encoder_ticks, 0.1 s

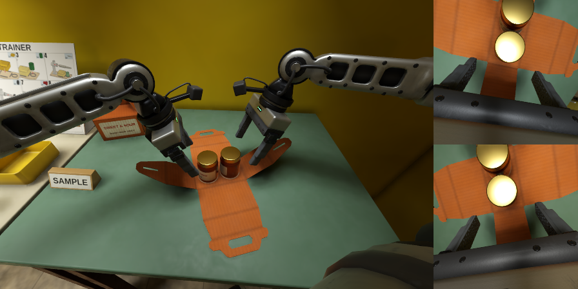R joints 102 74 -101 117 -73 72 -38, 389 -242 892, 7 37 -93, 98 -19 0, 96. L joints 86 10 -82 87 -86 77 -24, 416 -97 892, -7 -36 -93, -98 19 0, 96. Torso joints 316. Base. Head -24 42. Camera 116 -34 1196, 68 -30 -67, -41 -91 0
3209,2885,904,3384,1213,2864,1619,96,3025,2159,1117,3041,1073,2927,1773,96,316,0,0,2048,1773,2524

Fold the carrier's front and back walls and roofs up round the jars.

3215,2872,910,3367,1222,2881,1612,96,3034,2160,1119,3053,1075,2935,1786,96,316,0,0,2048,1773,2524
